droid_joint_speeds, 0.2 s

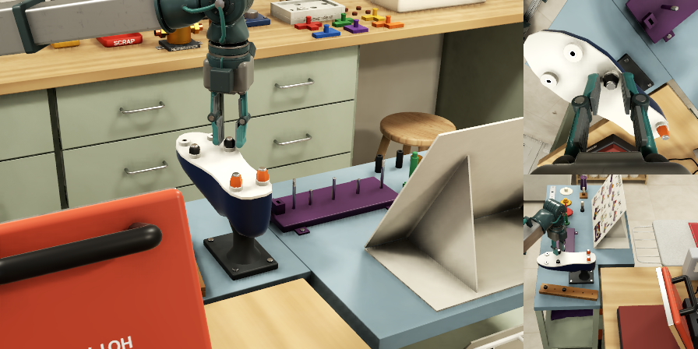R joints 41 101 209 209 0 -101 -88, 702 -564 171, 0 0 -100, 74 -67 0, 26. Torso joints 648. Base. Camera 215 -1620 667, 41 80 -44, 89 -46 1

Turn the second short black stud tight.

[0.00, 0.00, -0.001, -0.001, 0.00, 0.00, -2.08, 0.73, 0.000, 0.000, 0.000, 0.00]
